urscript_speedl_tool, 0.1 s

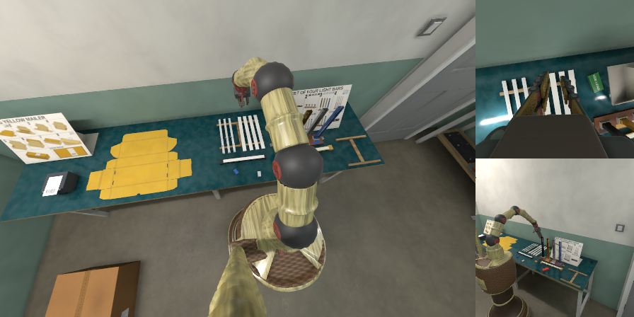R 45 801 794, 12 93 35, 99 -14 3, 25. Base. Head -9 64. Camera 1726, 0 90 43, 100 0 0

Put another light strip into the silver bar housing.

speedl(in_tool([-0.064, -0.219, 0.151, 0.18, -0.74, -0.16]), a=5)
rq_move(206)
set_base([0.000, 0.000, 0.00])
set_head([0.00, 0.00])
